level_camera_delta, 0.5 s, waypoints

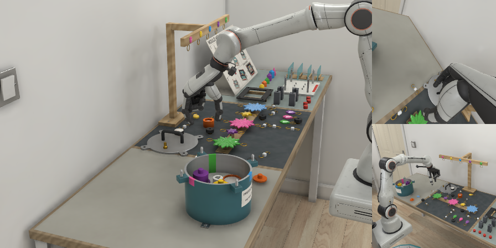R 47 643 1644, 14 98 13, -99 14 2, 47, tips 21 19 177, 21 113 178, 9 62 105, -14 57 93, -30 56 85. Base. Camera 790, -1 37 93, 100 3 0

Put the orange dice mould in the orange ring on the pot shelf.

R515520681521536505501t500500500i500500500m501500500r500500500l500500500 B500500500
